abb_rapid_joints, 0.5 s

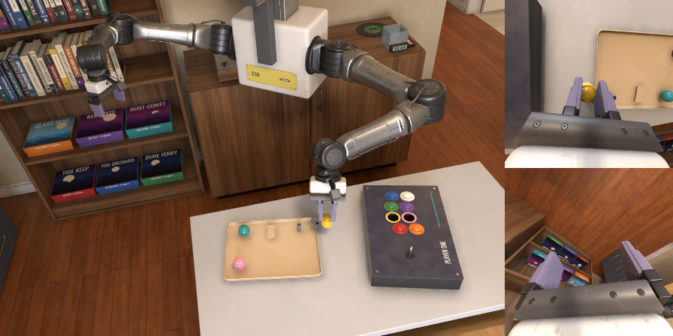R joints 116 56 -102 93 105 -97 122, 534 -360 1090, 1 2 -100, 100 7 2, 94. L joints 99 67 -104 106 -112 71 66, 557 417 936, 41 16 -90, 37 -93 1, 23. Torso joints 332. Base. Camera 1331 727 1860, -62 -43 -66, -50 86 -10
T_ROB_R: MoveAbsJ [115.8,56.0,-102.3,92.6,105.0,-97.3,122.0], vmax, fine, tool0;
T_ROB_R: g_MoveTo 94.0;
T_ROB_L: MoveAbsJ [98.5,66.9,-103.9,105.9,-111.9,71.0,65.7], vmax, fine, tool0;
T_ROB_L: g_MoveTo 22.9;
Set_torso [332.4];
Set_base [0.0,0.0,0.0];

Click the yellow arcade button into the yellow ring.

T_ROB_R: MoveAbsJ [115.4,56.2,-102.5,92.9,104.7,-96.9,122.1], vmax, fine, tool0;
T_ROB_L: MoveAbsJ [99.6,83.3,-102.3,110.3,-111.6,72.6,59.2], vmax, fine, tool0;
T_ROB_L: g_MoveTo 12.0;
Set_torso [337.0];
